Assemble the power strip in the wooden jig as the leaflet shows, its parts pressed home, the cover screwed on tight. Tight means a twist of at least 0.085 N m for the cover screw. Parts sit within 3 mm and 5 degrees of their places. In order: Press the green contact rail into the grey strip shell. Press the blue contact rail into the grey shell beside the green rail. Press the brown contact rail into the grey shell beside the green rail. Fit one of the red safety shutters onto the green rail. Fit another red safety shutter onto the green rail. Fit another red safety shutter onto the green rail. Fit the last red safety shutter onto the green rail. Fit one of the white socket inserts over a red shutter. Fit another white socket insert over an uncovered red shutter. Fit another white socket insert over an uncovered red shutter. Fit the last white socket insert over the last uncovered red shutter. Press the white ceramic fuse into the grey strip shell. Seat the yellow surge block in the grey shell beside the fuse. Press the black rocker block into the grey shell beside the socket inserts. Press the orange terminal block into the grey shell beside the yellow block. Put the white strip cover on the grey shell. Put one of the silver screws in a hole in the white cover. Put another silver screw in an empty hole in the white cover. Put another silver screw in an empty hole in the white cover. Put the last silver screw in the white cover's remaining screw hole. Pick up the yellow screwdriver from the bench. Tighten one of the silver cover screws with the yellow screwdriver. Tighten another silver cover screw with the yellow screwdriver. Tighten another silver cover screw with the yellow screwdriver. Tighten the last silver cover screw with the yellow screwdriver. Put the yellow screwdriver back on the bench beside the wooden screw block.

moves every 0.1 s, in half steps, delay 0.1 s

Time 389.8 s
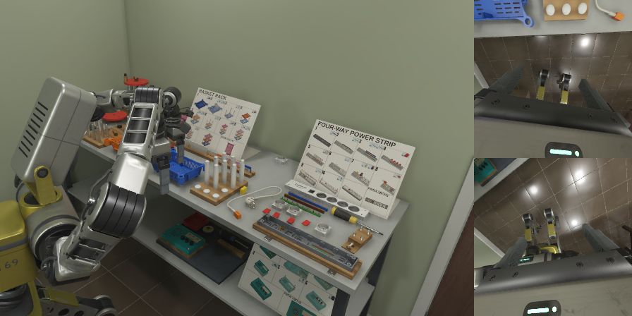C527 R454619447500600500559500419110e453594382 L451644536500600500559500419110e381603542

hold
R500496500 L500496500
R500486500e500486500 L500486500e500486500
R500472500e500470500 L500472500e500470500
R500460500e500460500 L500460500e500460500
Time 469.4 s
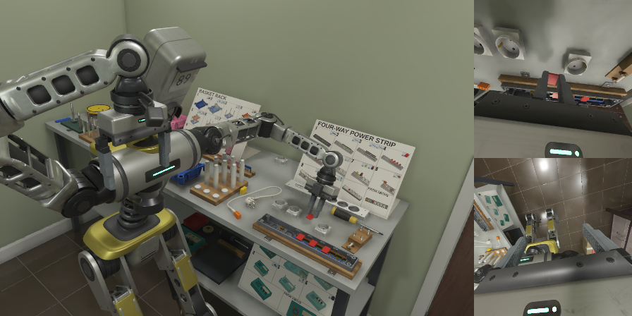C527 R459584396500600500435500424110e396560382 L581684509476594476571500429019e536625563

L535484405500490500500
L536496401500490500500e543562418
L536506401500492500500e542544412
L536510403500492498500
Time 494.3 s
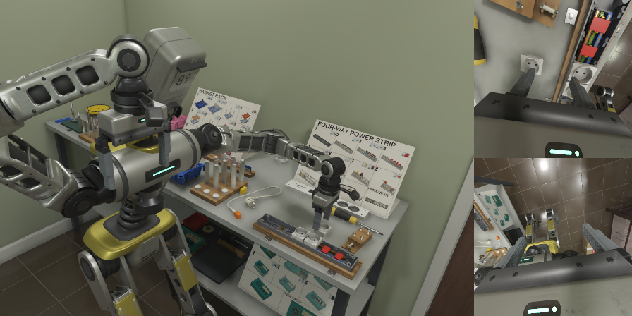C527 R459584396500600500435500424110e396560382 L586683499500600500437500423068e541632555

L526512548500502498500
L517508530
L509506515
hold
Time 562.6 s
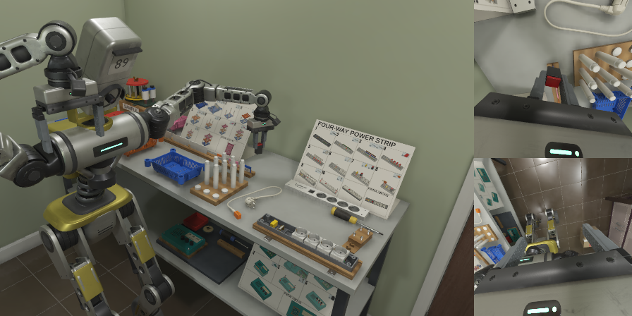C527 R417584428500600500439500421110e354560412 L535660596501600499412500452027e464606613

L510500462500498500500
L517502434500496500500
L522504413500492500500
L526508400500490500500
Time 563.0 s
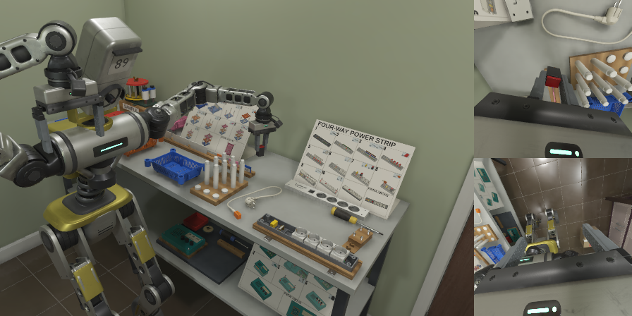C527 R417584428500600500439500421110e354560412 L537660586501600499413500450027e471609610

L527510396500488500500
L529510394500486500500
L528512392500484500500
L528514392500484500500
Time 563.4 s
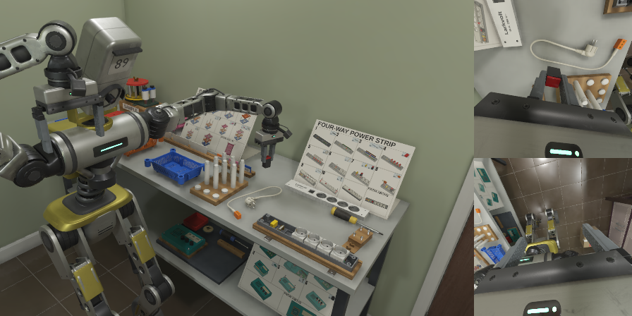C527 R417584428500600500439500421110e354560412 L543662563500600500419500442027e485616601

L528514392500484500500
L529516394498484500500
L529518394498484500500
L527520394500486498500e551520418
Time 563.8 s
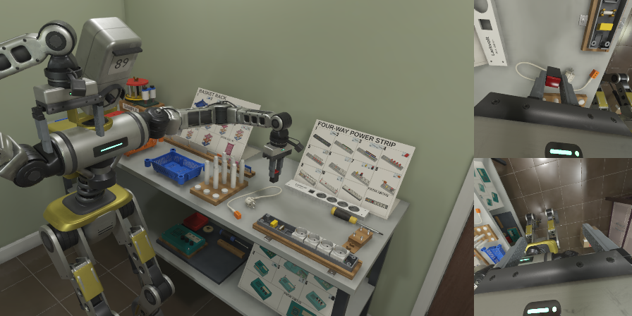C527 R417584428500600500439500421110e354560412 L549666539500600499427499432027e498624585

L527522394502486498500
L529522394500486498500
L527528396498488500500
L524530403500490500500
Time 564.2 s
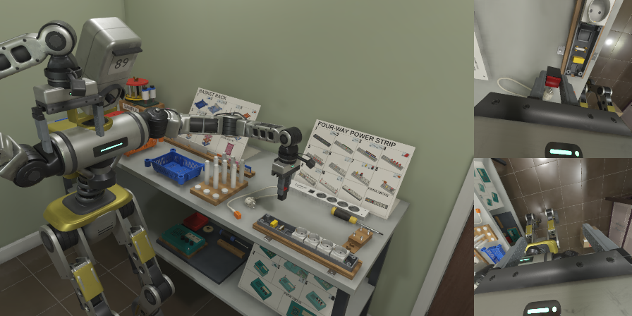C527 R417584428500600500439500421110e354560412 L554670516500600500435500424027e506628565

L522530415500492498500
L518524436500496498500
L511518460
L505510481
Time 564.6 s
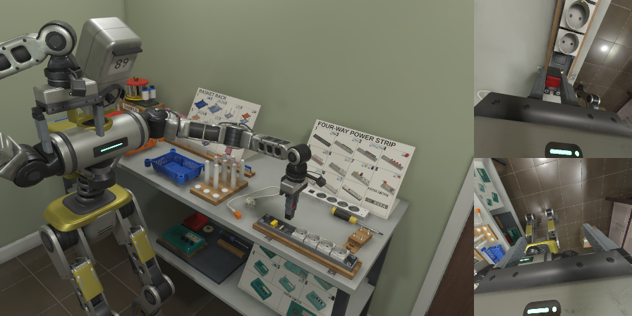C527 R417584428500600500439500421110e354560412 L558676499500600500438500421027e508630549

hold
hold
L500500502500498500500
hold
